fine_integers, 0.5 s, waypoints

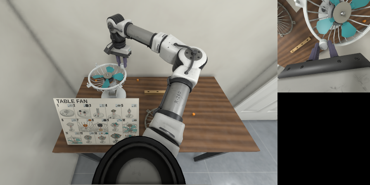R 793 99 286, 1 -1 -100, 38 93 0, 29. Base. Head 0 52. Camera 245 0 703, 62 0 -78, 0 -100 0
79302,9878,28601,6007,30755,-88,2888,0,0,0,-9,8999

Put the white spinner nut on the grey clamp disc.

75849,18989,29467,2798,31211,11,0,-1,1,-1,-33,8975
